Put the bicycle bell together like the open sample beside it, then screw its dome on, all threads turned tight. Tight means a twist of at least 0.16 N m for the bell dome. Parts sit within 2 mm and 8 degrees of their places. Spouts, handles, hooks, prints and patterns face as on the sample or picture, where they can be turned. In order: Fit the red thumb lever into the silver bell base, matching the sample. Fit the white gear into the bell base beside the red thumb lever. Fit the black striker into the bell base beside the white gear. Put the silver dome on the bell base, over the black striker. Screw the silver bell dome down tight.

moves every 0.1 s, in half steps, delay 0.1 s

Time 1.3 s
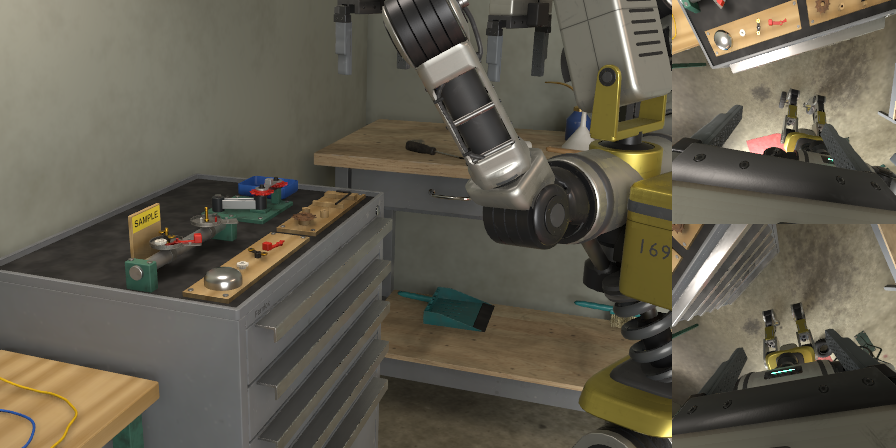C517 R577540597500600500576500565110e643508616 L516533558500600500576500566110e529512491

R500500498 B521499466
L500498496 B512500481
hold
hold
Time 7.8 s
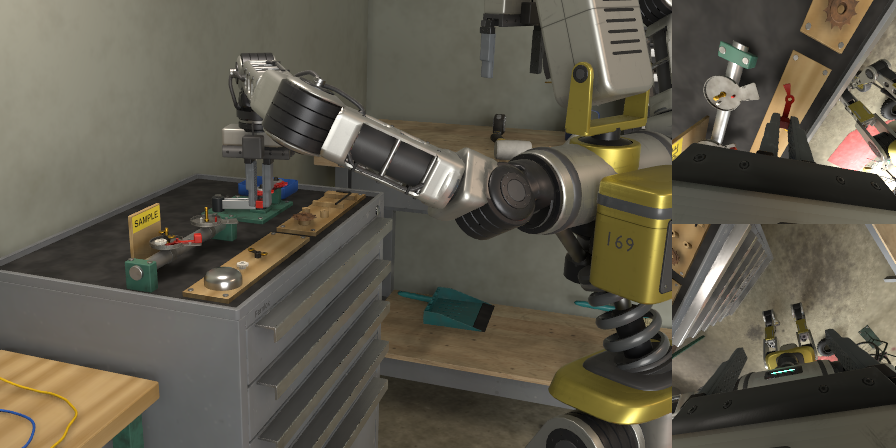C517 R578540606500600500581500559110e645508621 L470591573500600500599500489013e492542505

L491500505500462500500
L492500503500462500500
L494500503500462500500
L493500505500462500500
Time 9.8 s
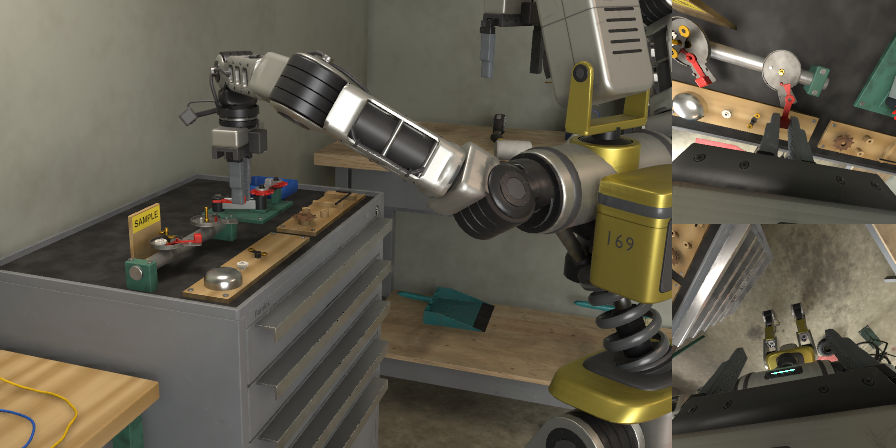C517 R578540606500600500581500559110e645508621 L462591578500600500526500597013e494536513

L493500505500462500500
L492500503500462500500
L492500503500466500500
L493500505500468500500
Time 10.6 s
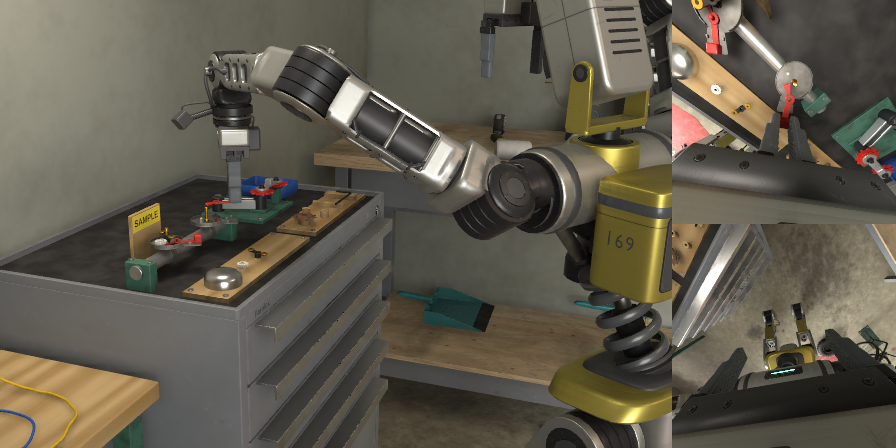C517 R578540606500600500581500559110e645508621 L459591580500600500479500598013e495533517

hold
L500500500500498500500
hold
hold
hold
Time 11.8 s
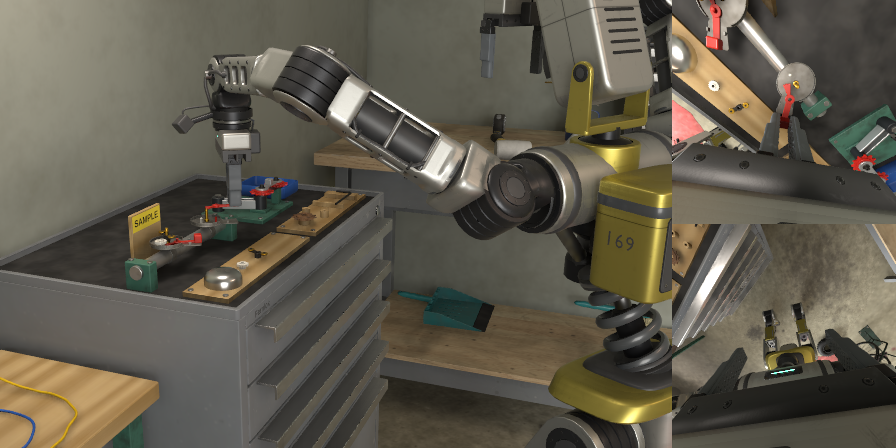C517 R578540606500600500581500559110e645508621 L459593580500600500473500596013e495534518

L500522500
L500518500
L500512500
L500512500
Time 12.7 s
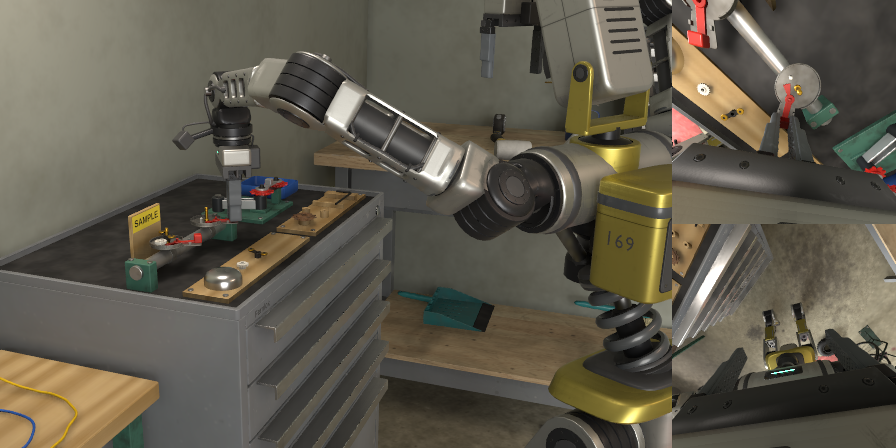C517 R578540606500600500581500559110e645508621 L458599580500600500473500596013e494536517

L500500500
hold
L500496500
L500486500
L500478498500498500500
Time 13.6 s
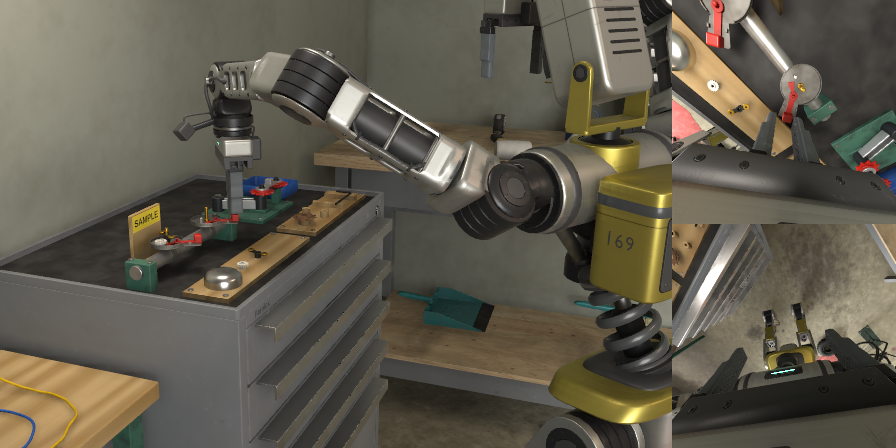C517 R578540606500600500581500559110e645508621 L459595578500600500469500595029e495534515

L515514433500464500500
L515520429500462500500
L515526429498462500500
L517526435498464498500
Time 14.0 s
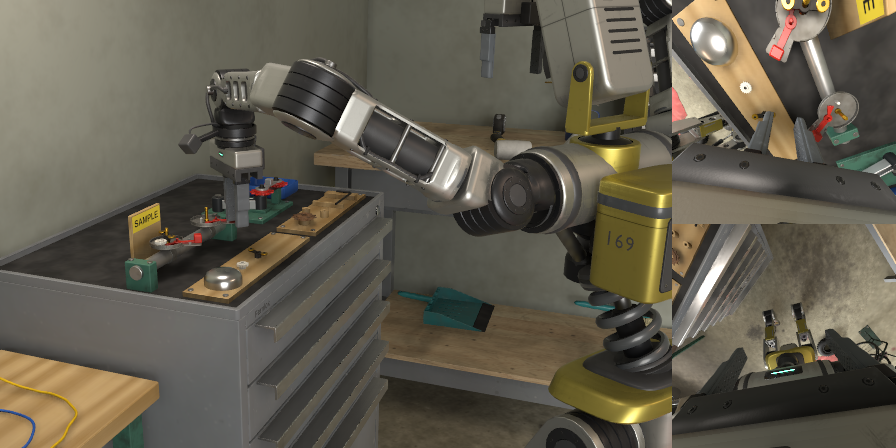C517 R578540606500600500581500559110e645508621 L462597564499600501447499585030e496537500

L514524443498470498500
L511518455500476500500
L507514469500482500500
L506510481498490500500
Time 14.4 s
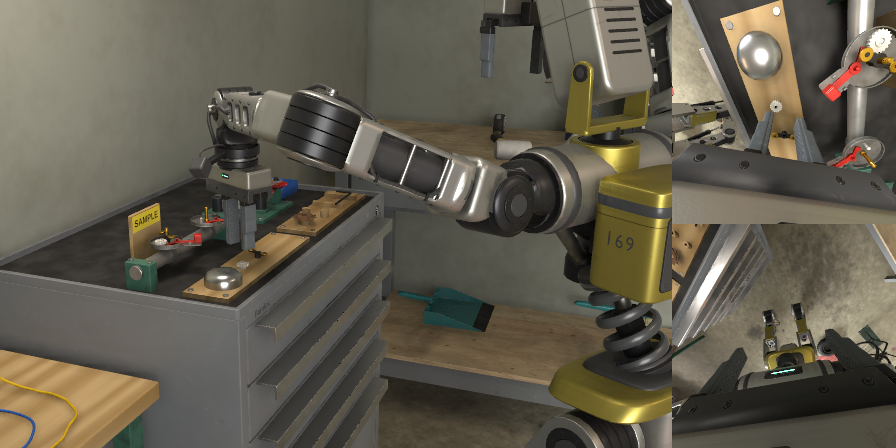C517 R578540606500600500581500559110e645508621 L465602552500600500429500570030e498544488

L503506488498494500500
hold
hold
hold
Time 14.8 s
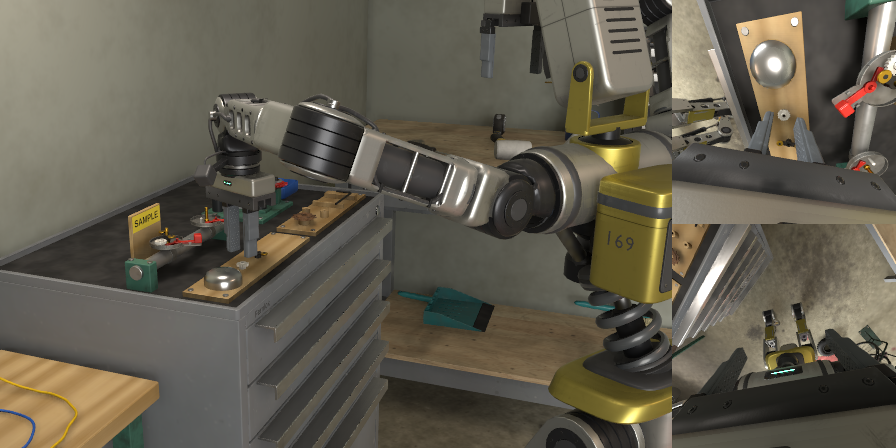C517 R578540606500600500581500559110e645508621 L466604549500600500425500566030e499546485

hold
L500502500
L500506500
L500514498
L500520498
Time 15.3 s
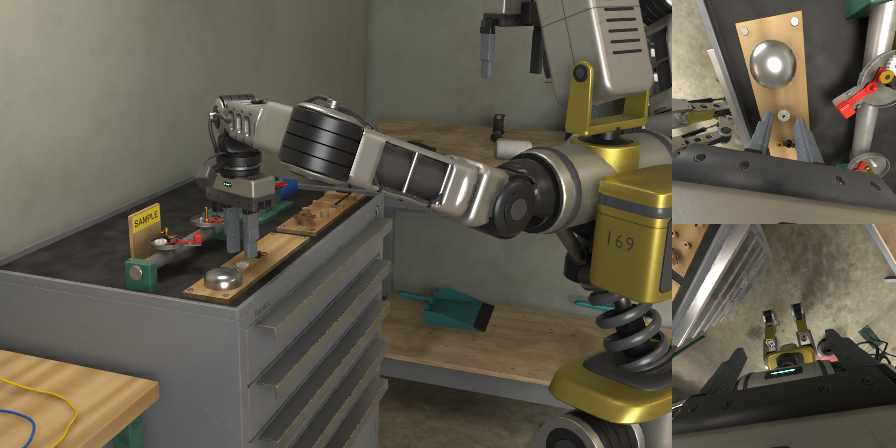C517 R578540606500600500581500559110e645508621 L466605549500600500425500566030e499546485

L498520498
L498516500
L500510500
L500504500500500500470
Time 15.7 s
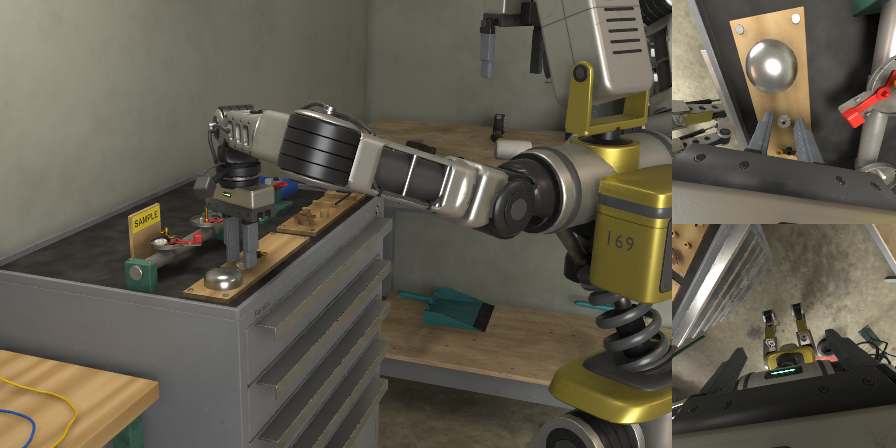C517 R578540606500600500581500559110e645508621 L465609549500600500425500566030e498548485

L500502500
hold
hold
L500494500
L498482504
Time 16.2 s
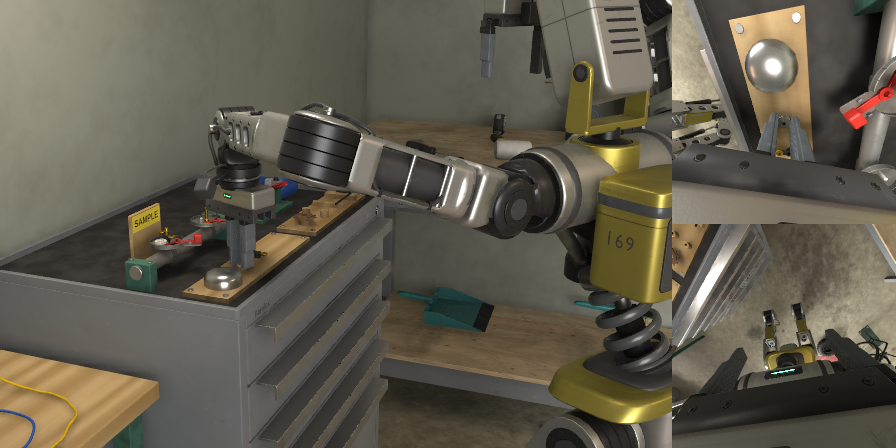C517 R578540606500600500581500559110e645508621 L465609549500600500425500566016e498549485

L486458517
L475440532
L459434550
L449440565
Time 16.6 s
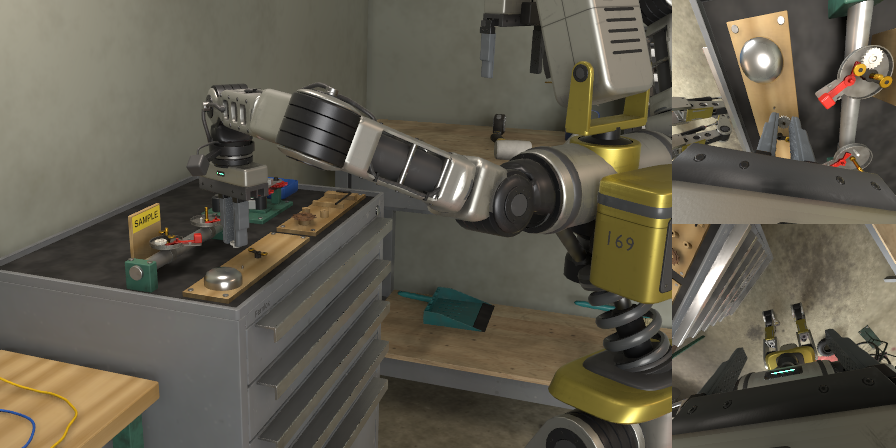C517 R578540606500600500581500559110e645508621 L462599553500600500425501566016e498543489

L446456571502502500500
L449474567
L454488556
L461498546500502502500
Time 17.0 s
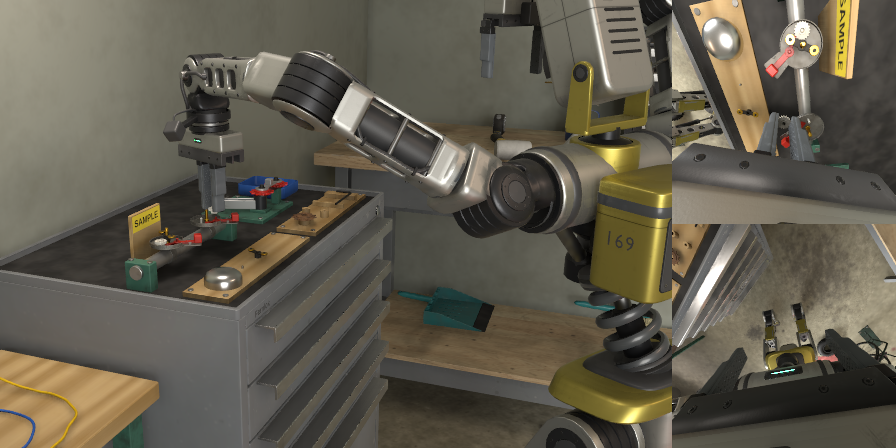C517 R578540606500600500581500559110e645508621 L451591568501600500425501567016e495535509

L472500533
L482500522
L491500513
L495500506
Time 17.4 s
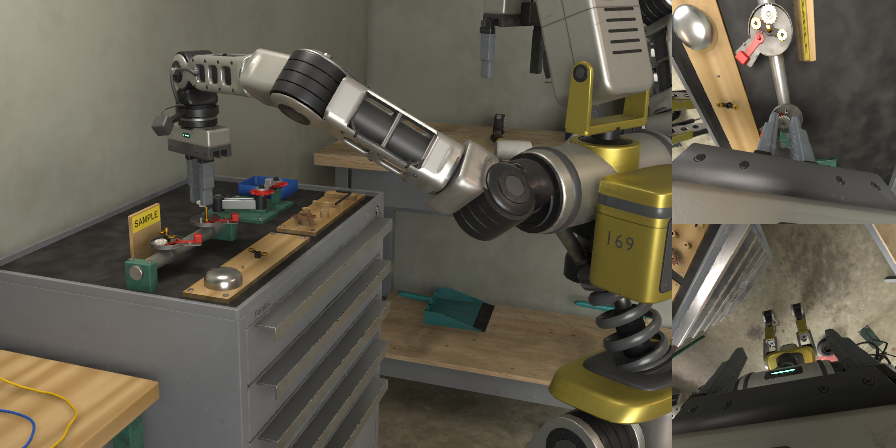C517 R578540606500600500581500559110e645508621 L445591574500600500426500567016e494535520

L498500502
hold
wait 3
L498506498
L498512498
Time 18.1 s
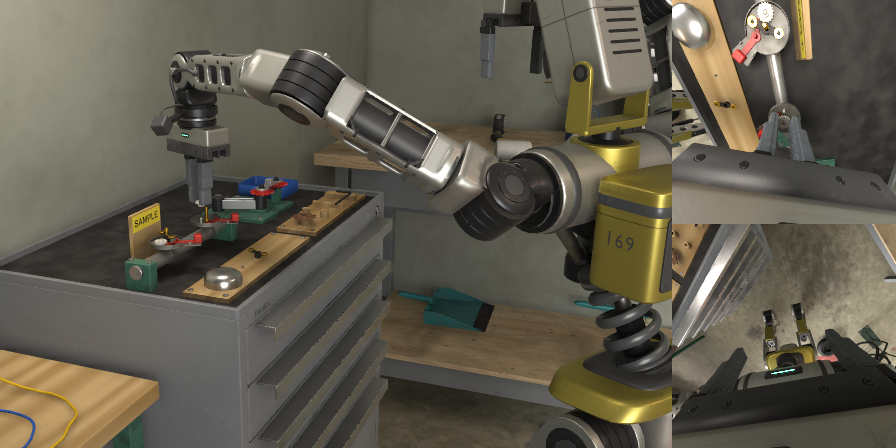C517 R578540606500600500581500559110e645508621 L445591575500600500426500567016e494535522

L498520498500498500500
L498526500
L500524500
L500520500
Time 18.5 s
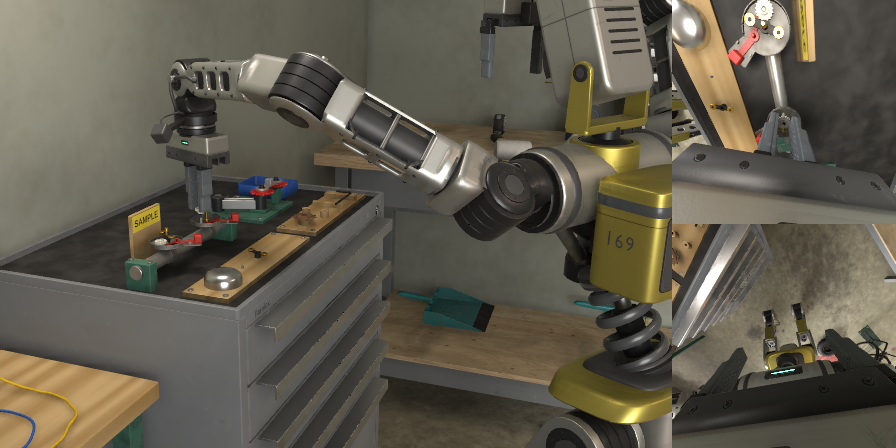C517 R578540606500600500581500559110e645508621 L445595575500600500425500567016e493537521

L500514500
L500512500
L500508500
L500506500
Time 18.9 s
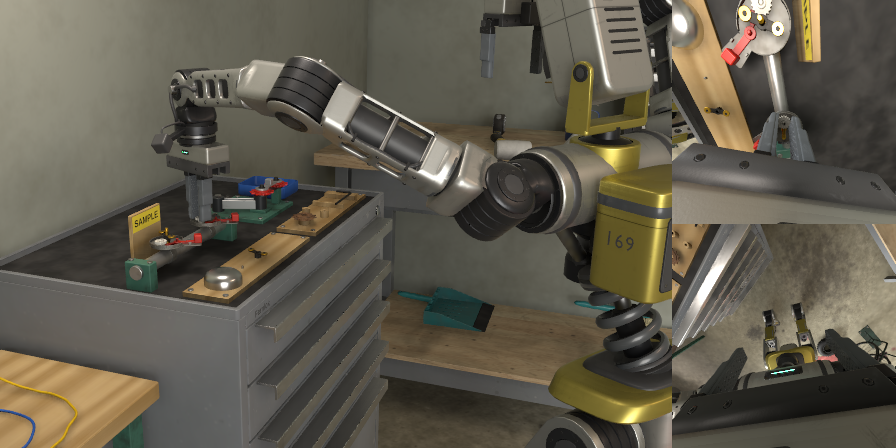C517 R578540606500600500581500559110e645508621 L445598575500600500425500567016e492538521

L500502500
hold
hold
L500502500500500500510
L500502500500500500509
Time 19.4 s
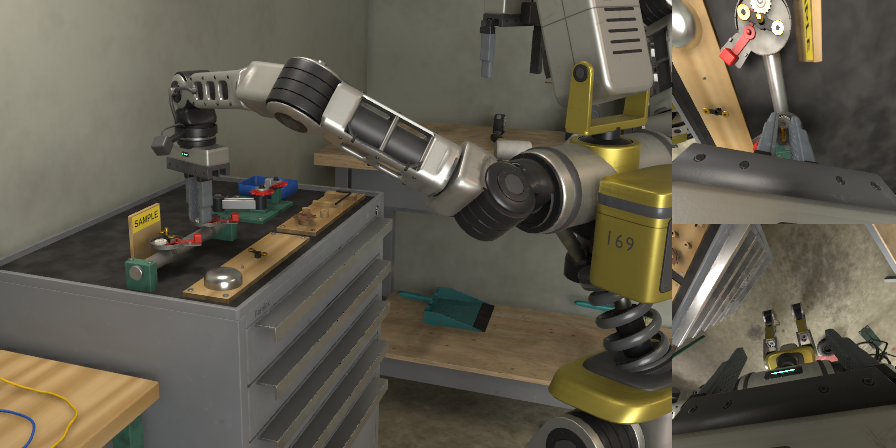C517 R578540606500600500581500559110e645508621 L445599574500600500425500567016e492538521

hold
hold
L500494500
L500486500
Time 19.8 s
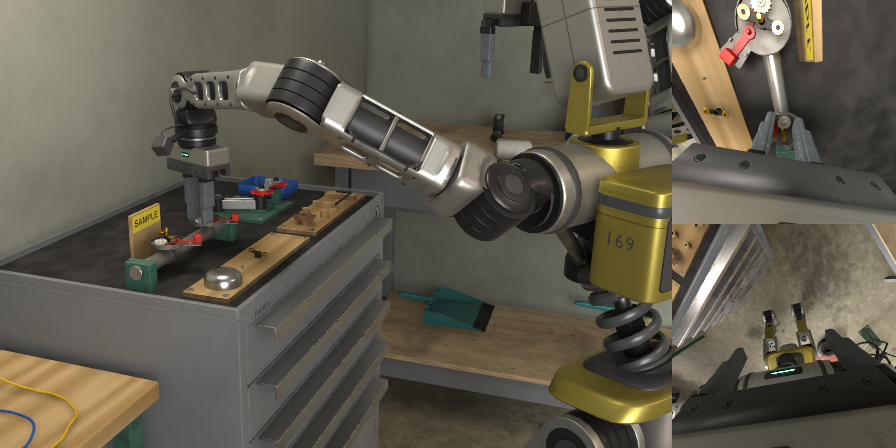C517 R578540606500600500581500559110e645508621 L445599574500600500425500567025e492538521

L502474500500506500500
L508468497500514500497
L513472493500522500500
L517486492500530500500
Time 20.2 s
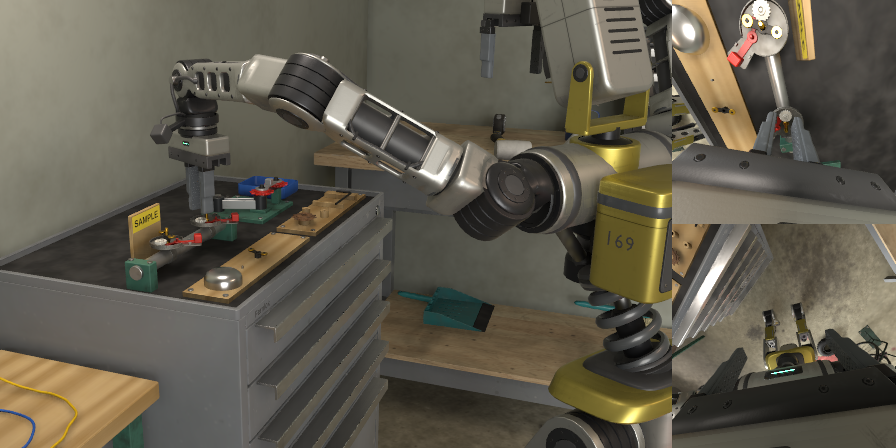C517 R578540606500600500581500559110e645508621 L446593574500600500430500572022e493536520

L519496490500536500500
L521500490500540500500
L521498490500540498500
L521500490500540498500
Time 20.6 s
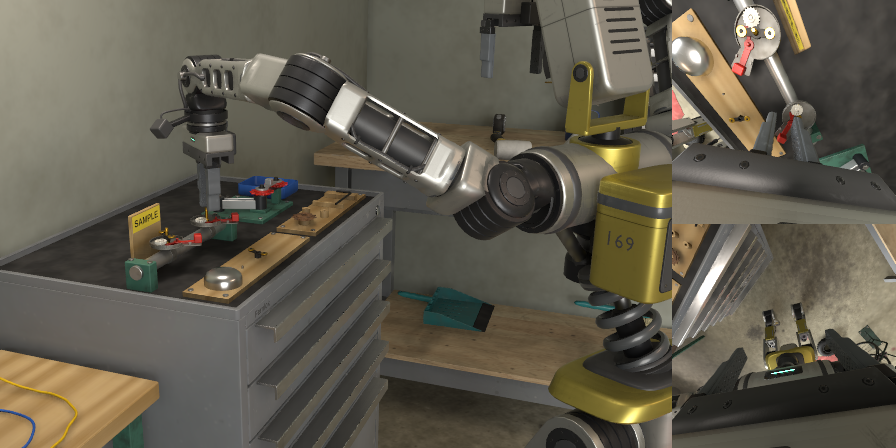C517 R578540606500600500581500559110e645508621 L450592572500600500452500588022e494536515

L523500490500540500500
L523500488500538500500
L521500488500538500500
L521500490500540500500
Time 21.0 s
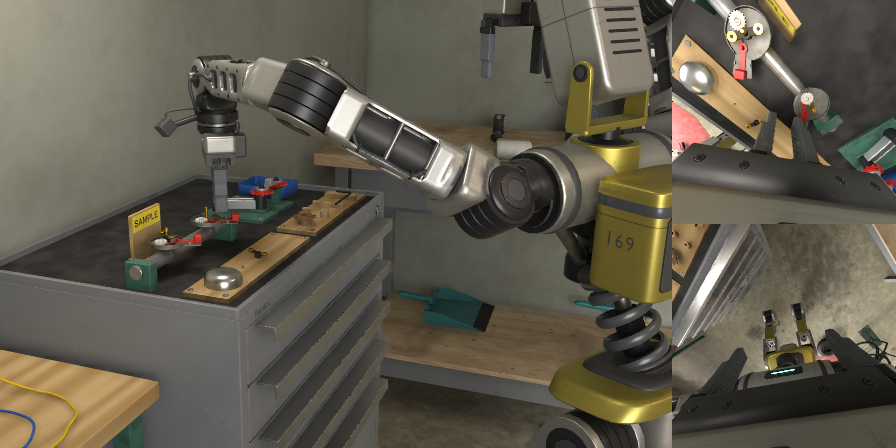C517 R578540606500600500581500559110e645508621 L455592570500600500479500598022e494537510

L521500490500540500500
L521500490500538500500
L521502490500538500500
L521504490500540500500
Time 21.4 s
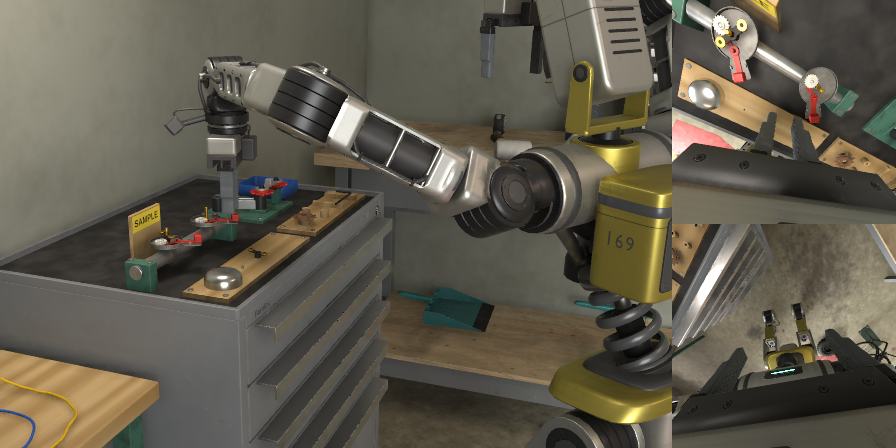C517 R578540606500600500581500559110e645508621 L459592567500600500508500600022e494539505

L521508490500540500500
L521518490500538500500
L521526490500538500500
L521532490500538498500
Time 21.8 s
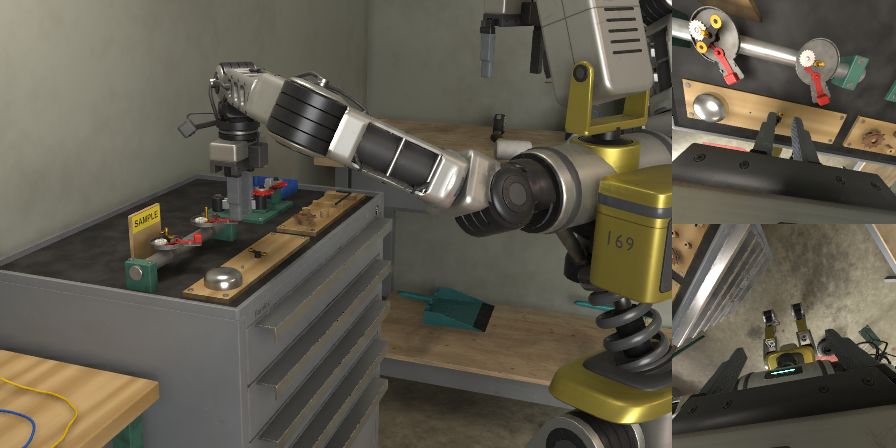C517 R578540606500600500581500559110e645508621 L464595565499600500537500593022e494541500

L519532490500536498500
L517532492500530500500
L515526493500524500500
L511518495500518500500
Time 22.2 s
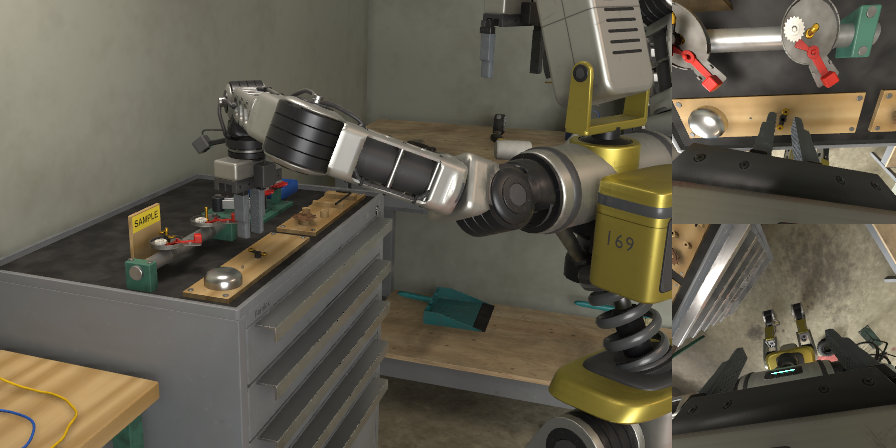C517 R578540606500600500581500559110e645508621 L468602563500600500559500581022e493546496

L506512497500512500500
L502508498
L500504500498502500500
hold
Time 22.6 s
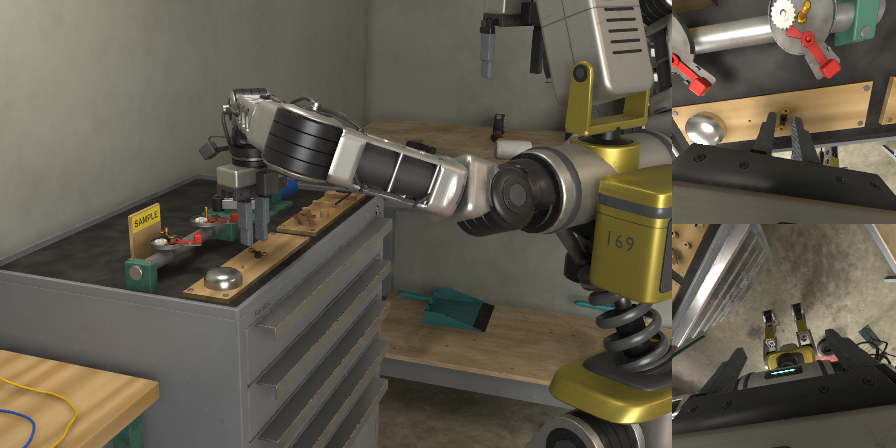C517 R578540606500600500581500559110e645508621 L469604563500600500565500576022e493548494

L500500500500500500500
hold
hold
hold
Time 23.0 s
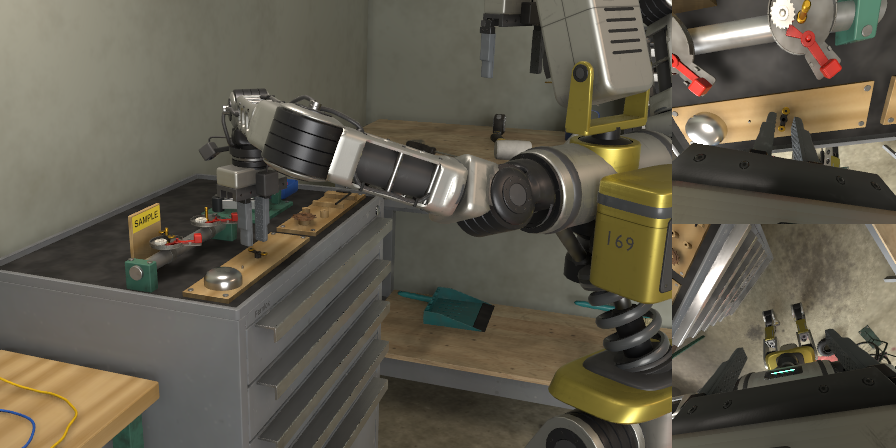C517 R578540606500600500581500559110e645508621 L469604563500600500565500576022e493548495

L500502500
L500506500500498500500
L500512500
L500516502500498500500
L500516502500498500500
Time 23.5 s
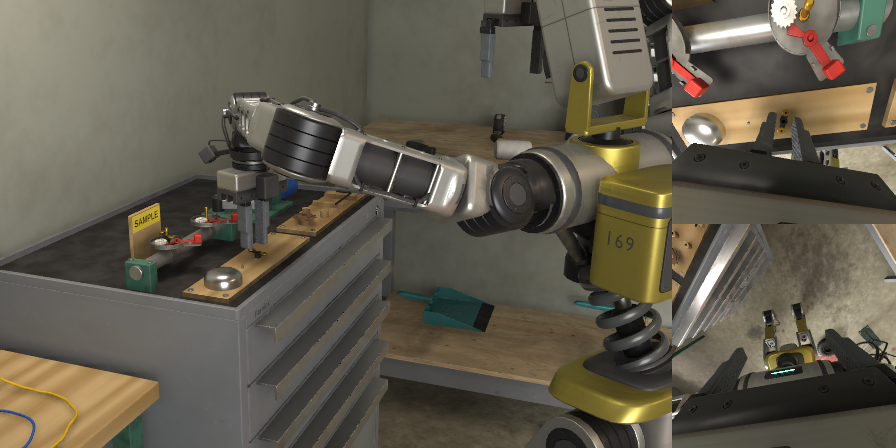C517 R578540606500600500581500559110e645508621 L469606563500600500564500577022e493549495

L500514500
L500510500
L500504500500500500478
L500502500
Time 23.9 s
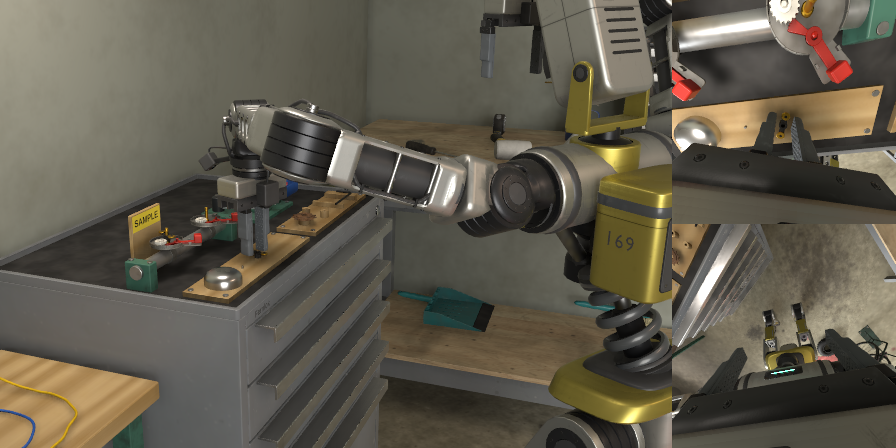C517 R578540606500600500581500559110e645508621 L469608563500600500564500577020e492549495

L500500500500498500500
hold
hold
L498490500
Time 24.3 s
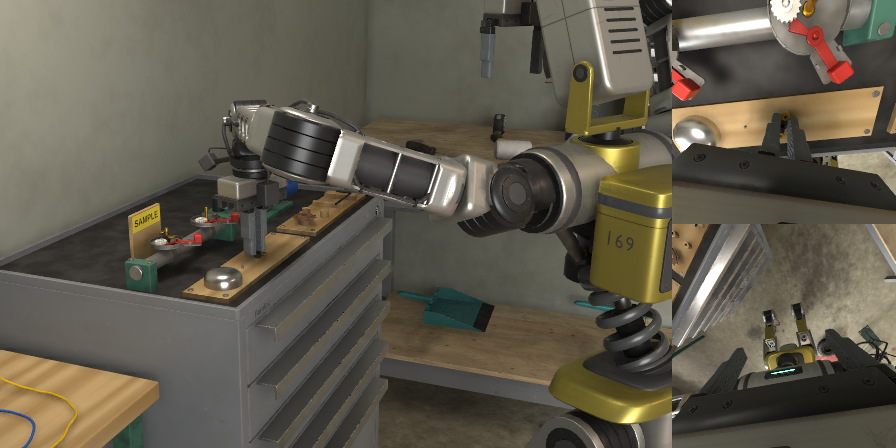C517 R578540606500600500581500559110e645508621 L469608563500600500563500578011e492549495

L494478503500502500500
L478454516500506500500
L459434530500510500500
L439430542500512500500
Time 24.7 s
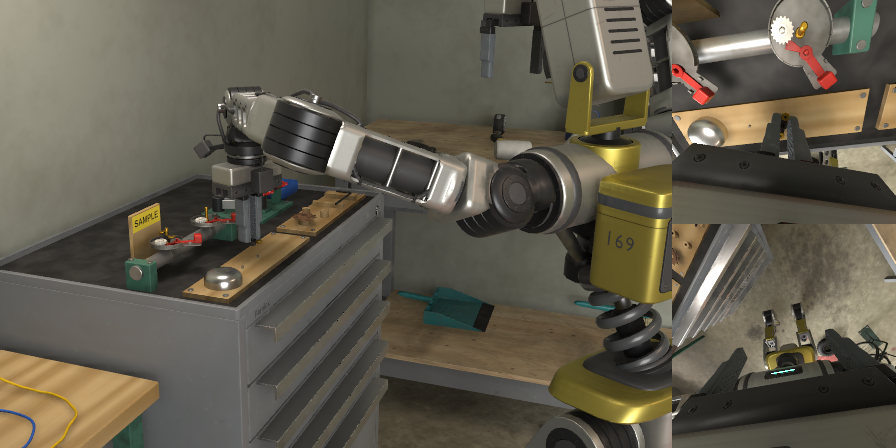C517 R578540606500600500581500559110e645508621 L465601565500600500565500576011e493547497

L431442549500516500500
L433464547500516502500
L441482542500514502500
L455492531502510502500
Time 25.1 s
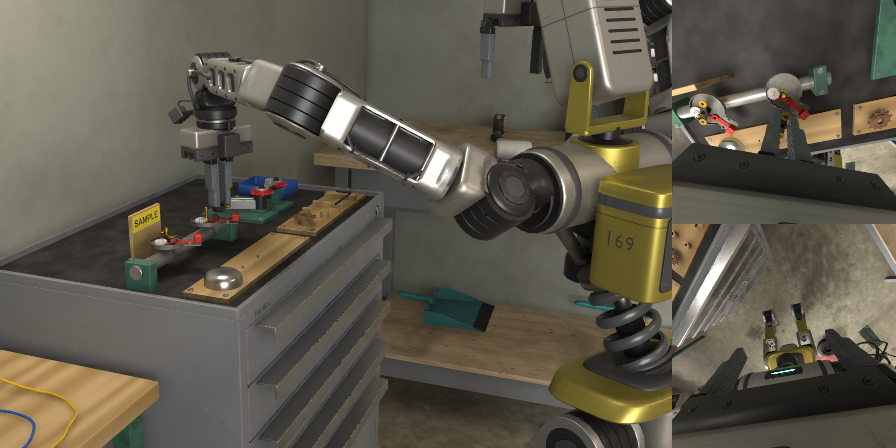C517 R578540606500600500581500559110e645507621 L452591575500600499573500568011e492539514

L468498521502506502500
L481500510
L491500505500502500500
hold
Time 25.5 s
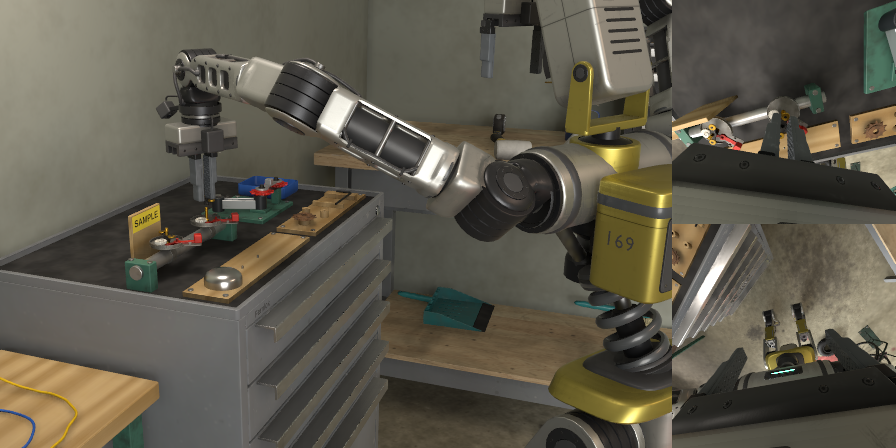C517 R578540606500600500581500559110e645508621 L446590579500600500576500565011e492539523

hold
hold
L498500500
hold
hold
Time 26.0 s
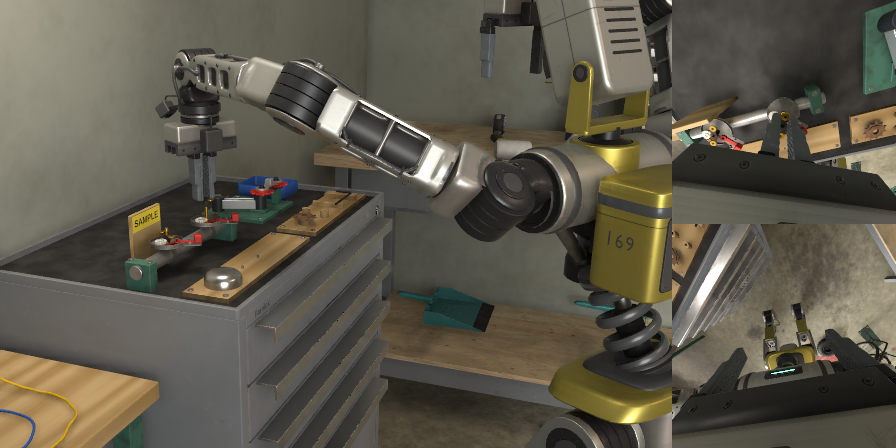C517 R578540606500600500581500559110e645508621 L446590579500600500576500565011e491539524

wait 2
L500502500
L500504500
L500508500
L500510500
L500512500
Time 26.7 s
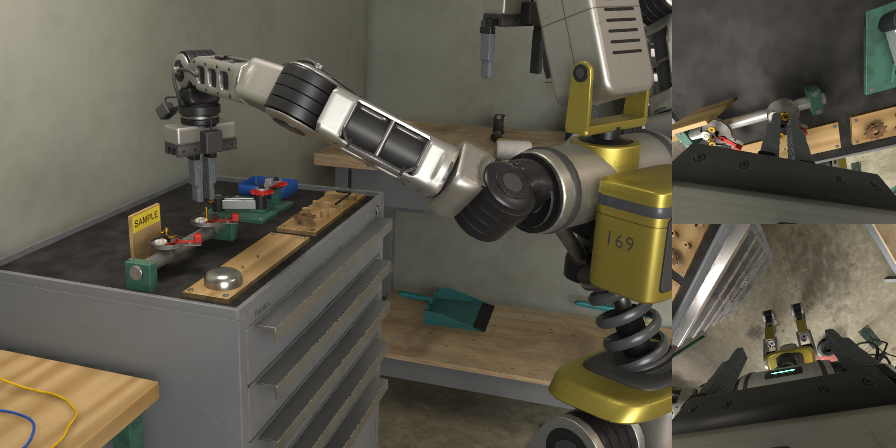C517 R578540606500600500581500559110e645508621 L446591579500600500576500565011e491539524

L500512500
L500514500
L500514500
L500514500
